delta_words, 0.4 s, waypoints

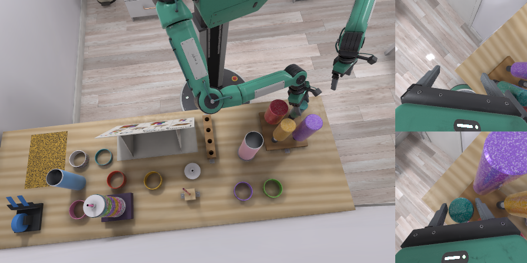R 445 1033 470, 43 86 -29, -56 0 -83, 70. L 621 991 583, 24 93 -27, -73 -1 -69, 102. Base. Camera 1975, -4 95 32, 100 4 0

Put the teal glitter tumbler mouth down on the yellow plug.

R left 40 up 70 away 30 tipaway 1 ccw 6 tipleft 2 L away 1 cw 1 close 1
